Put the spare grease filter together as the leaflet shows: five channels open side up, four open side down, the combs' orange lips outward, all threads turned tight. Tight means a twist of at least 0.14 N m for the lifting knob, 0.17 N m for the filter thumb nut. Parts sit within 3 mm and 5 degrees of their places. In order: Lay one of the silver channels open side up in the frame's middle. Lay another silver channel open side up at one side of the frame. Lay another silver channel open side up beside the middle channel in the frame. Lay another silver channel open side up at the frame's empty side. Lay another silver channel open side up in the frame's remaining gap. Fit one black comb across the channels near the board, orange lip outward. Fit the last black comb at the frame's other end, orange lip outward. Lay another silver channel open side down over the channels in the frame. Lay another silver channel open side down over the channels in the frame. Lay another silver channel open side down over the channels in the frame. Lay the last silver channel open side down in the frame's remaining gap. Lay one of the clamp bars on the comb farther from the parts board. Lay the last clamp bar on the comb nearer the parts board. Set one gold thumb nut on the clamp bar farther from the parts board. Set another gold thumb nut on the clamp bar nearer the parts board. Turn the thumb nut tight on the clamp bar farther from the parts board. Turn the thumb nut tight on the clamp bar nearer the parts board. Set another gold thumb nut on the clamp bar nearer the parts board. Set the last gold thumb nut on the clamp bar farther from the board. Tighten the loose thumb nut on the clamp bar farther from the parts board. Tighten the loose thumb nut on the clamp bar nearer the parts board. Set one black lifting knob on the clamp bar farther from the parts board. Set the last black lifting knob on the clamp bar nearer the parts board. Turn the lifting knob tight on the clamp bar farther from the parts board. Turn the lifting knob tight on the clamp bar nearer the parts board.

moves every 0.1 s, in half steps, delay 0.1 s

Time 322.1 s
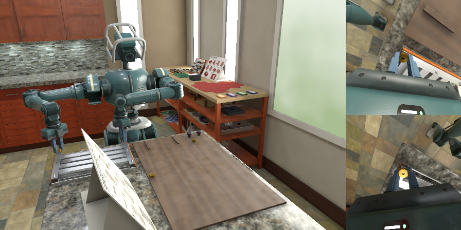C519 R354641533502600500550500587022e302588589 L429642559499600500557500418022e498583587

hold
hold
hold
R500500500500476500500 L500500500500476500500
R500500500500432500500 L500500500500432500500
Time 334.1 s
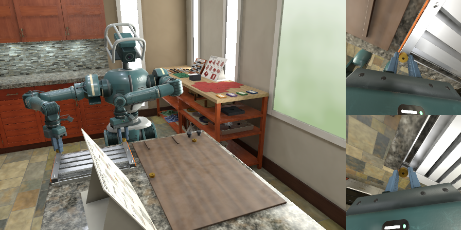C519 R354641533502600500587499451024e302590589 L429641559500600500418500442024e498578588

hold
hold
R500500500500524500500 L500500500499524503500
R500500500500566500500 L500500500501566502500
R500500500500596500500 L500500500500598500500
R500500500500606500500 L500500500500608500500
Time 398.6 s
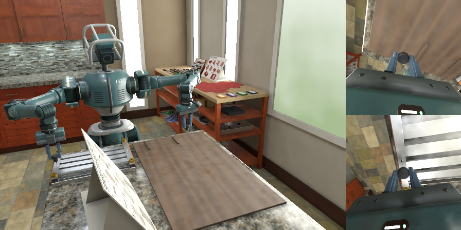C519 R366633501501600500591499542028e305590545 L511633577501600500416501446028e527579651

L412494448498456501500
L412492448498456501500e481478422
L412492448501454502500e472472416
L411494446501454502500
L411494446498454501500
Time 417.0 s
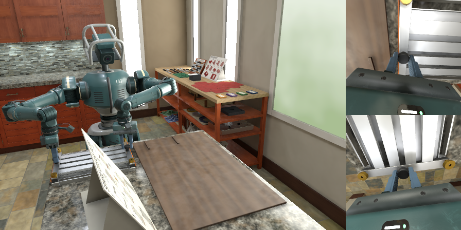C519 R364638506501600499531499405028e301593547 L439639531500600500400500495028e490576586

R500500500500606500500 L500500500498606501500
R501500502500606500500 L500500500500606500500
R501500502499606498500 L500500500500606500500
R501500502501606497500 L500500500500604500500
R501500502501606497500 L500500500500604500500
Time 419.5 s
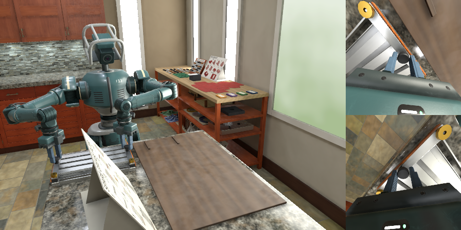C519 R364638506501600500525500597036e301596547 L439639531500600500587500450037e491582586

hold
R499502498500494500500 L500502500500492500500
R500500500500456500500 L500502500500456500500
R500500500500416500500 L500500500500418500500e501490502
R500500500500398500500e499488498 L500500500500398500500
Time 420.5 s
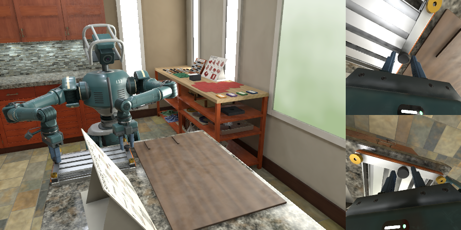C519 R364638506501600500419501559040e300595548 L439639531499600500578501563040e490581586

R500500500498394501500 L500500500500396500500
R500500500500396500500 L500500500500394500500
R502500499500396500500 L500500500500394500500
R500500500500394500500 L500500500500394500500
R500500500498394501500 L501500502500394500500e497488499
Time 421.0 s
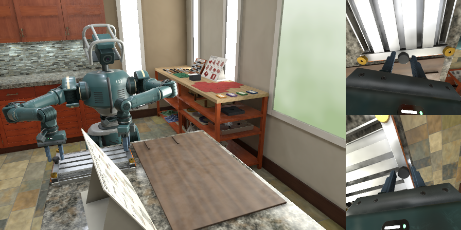C519 R364638506501600499406501466040e301594548 L439639531499600500491500600040e490580586

R500500500498394501500 L500500500500394500500
R500500500501394502500 L500500500500394500500
R500500500501394502500 L500500500500396500500
R500500500500394500500 L500500500500396500500
R500500500500394500500 L500500500500394500500
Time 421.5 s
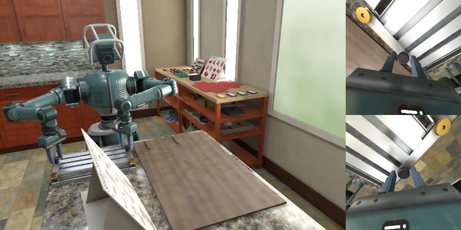C519 R364638506501600499477499403040e301594547 L439639531500600500413500548040e490578586

R500500500500396500500e498494501 L500500500500394500500
R500500500500396500500 L500500500500394500500
R500500500500394500500 L500500500500394500500
R500500500498394501500 L500500500500394500500
R500500500498394501500 L500500500500394500500
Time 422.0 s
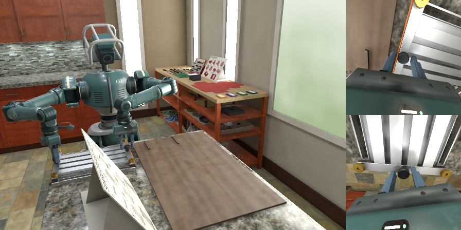C519 R364638506502600499568498426040e300593548 L439639531500600500411500454040e490576586

R500500500501402502500 L500500500500402500500
R500500500501438502500 L500500500500438500500
L500500500
R500500500500496500500
hold
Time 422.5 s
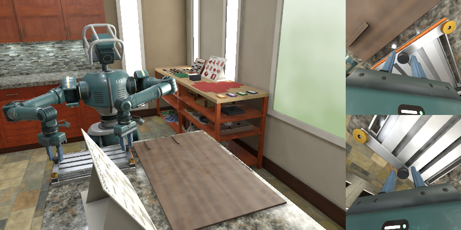C519 R364638506501600499597499475040e301593547 L439639531500600500451500413040e490575586

hold
R500500500500502500460 L500500500500500500460
Le498492501
hold
hold
R502498499500506500500 L500500500501508502500
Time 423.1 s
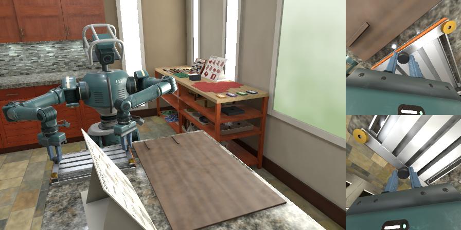C519 R364638506501600499597499474028e300593547 L439639531500600500450500413029e489574586

R502498499499542498500e498492501 L500500500500544500500
R502498499499582498500 L500500500500582500500
R500498500500602500500 L500500500500602500500
R500498500499606498500 L500500500500606500500
R500498500499606498500 L500500500500606500500
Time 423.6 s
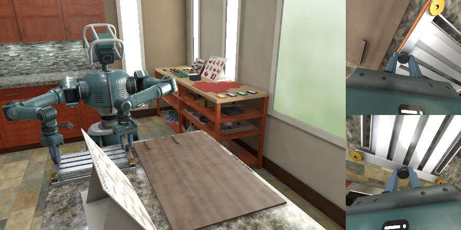C519 R364638506501600499573499431028e301593547 L439639531500600500414500448028e490576586

R500498500499606498500 L500500500500606500500
R500498500499606498500 L500500500500606500500
R500498500499606498500 L500500500500604500500
R500498500499606498500 L500498500500606500500
R500498500499606498500e498496501 L500498500498606501500
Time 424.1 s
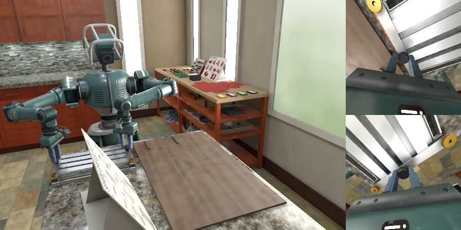C519 R364638506501600500483500401028e301594547 L439639531500600500409500542028e490578586

R501498502499606498500 L500498500498606501500
R501498502499606498500 L500498500500606500500
R501498502500606500500 L500498500500606500500
R501498502500604500500 L500498500500604500500
R501498502499604498500 L500498500500604500500
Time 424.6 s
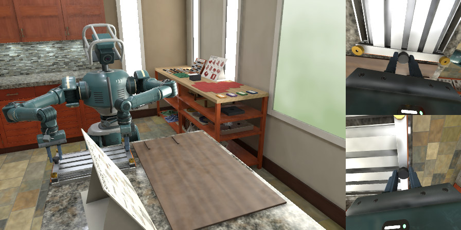C519 R364638506501600499408500460028e301594547 L439639531500600500485500599028e490580586

R501498502499606498500 L500498500500606500500e501496502
R501498504499606498500e498498501 L500498500500606500500
R501498504499606498500 L500498500500606500500
R503498501499606498500 L500498500498606501500
R503498501499604498500 L500498500500606500500
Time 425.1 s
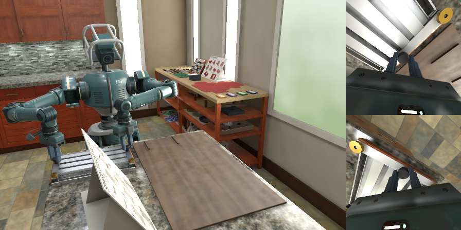C519 R363638506501600499416501554028e301595547 L439639531500600500574500567028e490580586

R503498501499604498500 L498498501500606500500
R503498501499606498500 L498498501500606500500
R503498501499608498500 L498498501500608500500
R500498500499602498500e498496501 L498498501500602500500
R499498498499568498500 L498498501500568500500
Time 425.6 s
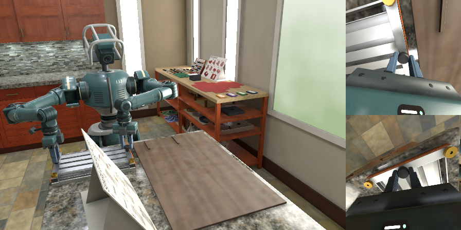C519 R364638506501600500495500600028e301596547 L439639531500600500598500479029e490582586

R500498500500528500500 L498498501501528502500
hold
R500498500
hold
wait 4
R498496501500502500512 L496500501500502500512
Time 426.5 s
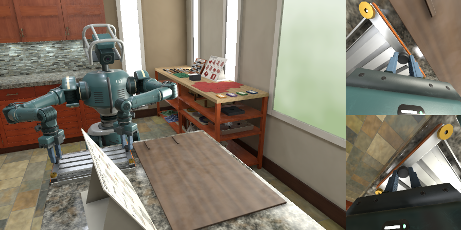C519 R364638506501600499524500597028e301595548 L439639531500600500587500451028e491582586

hold
hold
R500502500
hold
hold
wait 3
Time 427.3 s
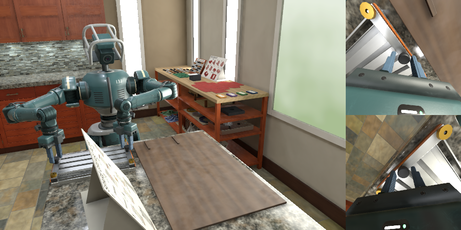C519 R364638506501600499525500597040e301595548 L439639531500600500587500450040e490582586

R502502499
hold
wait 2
R500482500 L500482500
R499462503500498500500 L503462503500498500500
R497442514500484500500 L511444513500486500500
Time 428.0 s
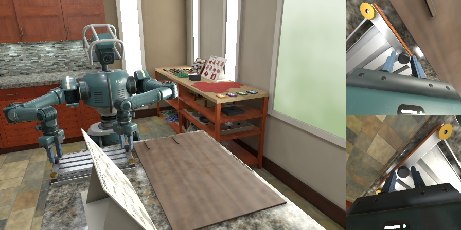C519 R364637506501600499525500597040e301595547 L439638531500600500587500450040e490582586

R492434529500464500500 L523438527500468500500
R487444544500436500500 L536448544500438500500
R484464553500412500500 L547468557500412500500e557472549
R484476553501400502500 L550484558500402500500
R483482551501398502500 L546490553500400500500
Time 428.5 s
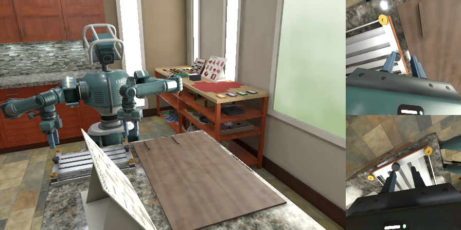C519 R361623515501600499480501598040e297590550 L446625540500600499600500491040e499574593

R484484549501398502500 L542492548503398501500
R486484548502398499500 L539492547503398501500
R486484548502398499500 L537492546502398499500
R485484551500398500500 L536492544500398500500
R484484553500400500500 L535492542500398500500e529486547
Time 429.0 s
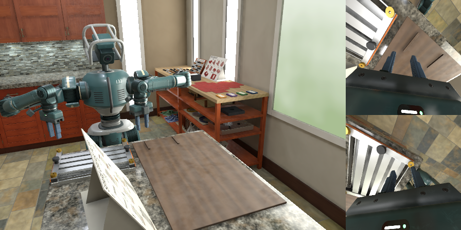C519 R357618528501600500409501541040e290589555 L457622554500600500566501575040e511572606

R485482555501408502500 L535492542502398499500e527484549
R484484549501428502500 L535490542503398501500e525490548
R487488539500450500500 L535490542500400500500e526494552
R493492522500474500500 L535492542500400500500e524496553
R498498507502492499500 L535492542500398500500e521494554
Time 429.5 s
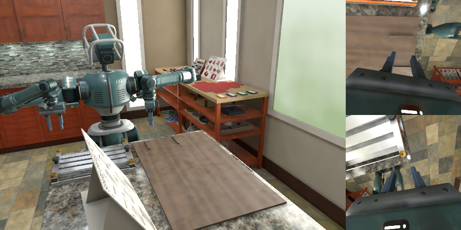C519 R353614541501600499405500469040e285588561 L467620565499600499477500597040e518569620

L538492543502398499500
R500500500500500500500 L539492545502400499500
L540490549501400502500
L543488552500398500500
L547488555500402500500
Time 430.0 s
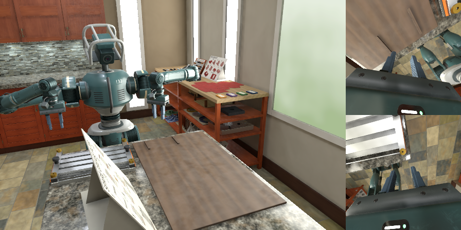C519 R352614542501600499406501465040e284587561 L477618578499600499408499539040e524569636

L547490555500410500500
L542492548502430499500
L531494537502452499500
L516496520500476500500
hold
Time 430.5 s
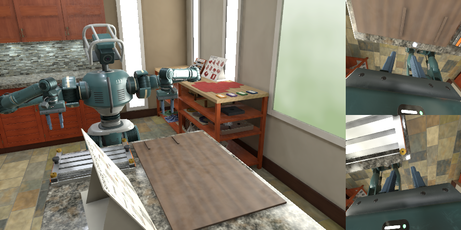C519 R352614543501600499406501465040e284587561 L488615591499600499405499468040e527574654

hold
hold
hold
hold
hold
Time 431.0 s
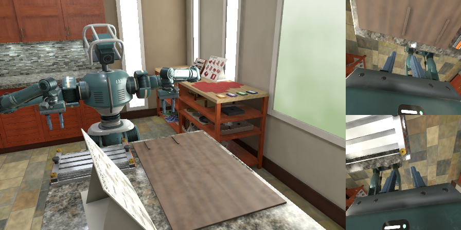C519 R352614542501600499406501465040e284587561 L488615592499600499406499465040e527575655

hold
hold
hold
hold
hold
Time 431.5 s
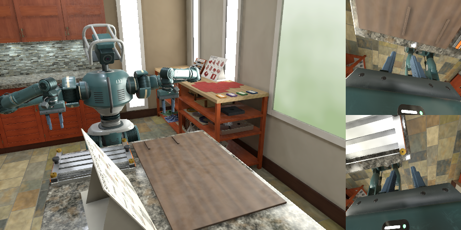C519 R352614542501600499406501465040e284587561 L488615592499600499406499466040e527575655

done
